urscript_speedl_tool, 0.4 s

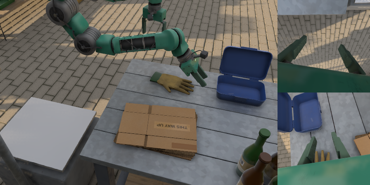R 287 701 843, 64 75 -18, -26 -1 -97, 47. L 79 673 1205, 0 100 -1, -85 0 53, 104. Base. Camera 1597, 0 67 74, 100 0 0

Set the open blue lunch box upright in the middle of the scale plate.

speedl(in_tool([0.101, -0.014, 0.095, -0.17, 0.21, 0.41]), a=5) # right
rq_move(141) # right
speedl(in_tool([0.000, 0.000, 0.000, 0.00, 0.00, 0.00]), a=5) # left
rq_move(0) # left
set_base([0.000, 0.000, 0.000])
